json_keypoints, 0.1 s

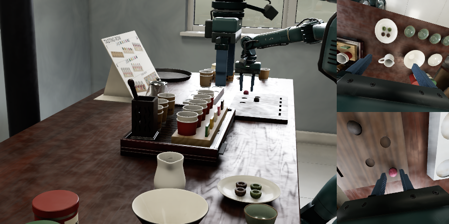R 413 -664 44, 0 -1 -100, 100 1 0, 36. L 381 387 301, 0 0 -100, 0 100 0, 110. Base. Camera 265 1299 476, 24 -93 -27, -97 -26 2
{"right": {"points": [413.9, -662.7, 163.7, 385.3, -663.9, 43.9, 441.6, -663.4, 43.6]}, "left": {"points": [380.8, 387.0, 421.2, 380.8, 452.1, 301.2, 380.9, 322.1, 301.1]}, "base": [0.0, 0.0, 0.000]}

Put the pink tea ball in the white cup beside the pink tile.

{"right": {"points": [413.9, -662.2, 150.6, 385.4, -663.3, 30.7, 441.7, -662.9, 30.5]}, "left": {"points": [380.7, 387.0, 420.9, 380.7, 452.0, 300.9, 380.8, 322.0, 300.9]}, "base": [-0.1, -0.1, 0.000]}
